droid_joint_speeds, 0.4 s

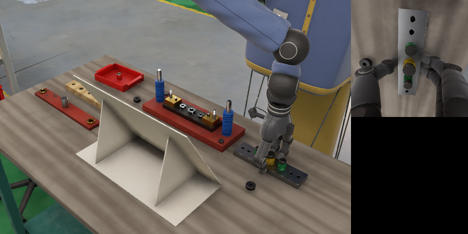R joints 111 -2 -109 110 -66 13 19, 557 210 873, 0 -1 -100, -100 -3 0, 53, tips 0 -39 177, 15 36 179, -15 36 178. Torso joints 606. Camera 1372 626 1651, -58 -57 -58, -70 72 -1

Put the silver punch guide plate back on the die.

[0.00, 0.00, 0.00, 0.00, 0.00, 0.00, 0.00, 0.77, 0.000, 0.071, -0.035, 0.000, -0.052, -0.022, 0.000, -0.052, -0.023, -0.001]
